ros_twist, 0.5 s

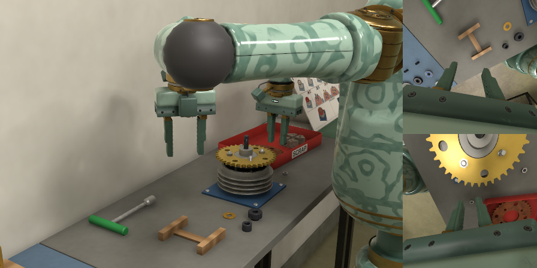R 351 -96 960, 0 0 -100, 100 -1 0, 23. L 360 305 1052, 0 0 -100, -71 -70 0, 49. Base. Camera -196 1081 1402, 53 -79 -32, -83 -56 0

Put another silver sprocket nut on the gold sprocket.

right_twist: {linear: {x: -0.008, y: -0.085, z: -0.103}, angular: {x: -0.01, y: 0.00, z: 1.92}}
right_gripper: {position: 0.023}
left_twist: {linear: {x: 0.000, y: 0.000, z: 0.000}, angular: {x: 0.00, y: 0.00, z: 0.00}}
left_gripper: {position: 0.049}
cmd_vel: {linear: {x: 0.000, y: 0.000}, angular: {z: 0.000}}
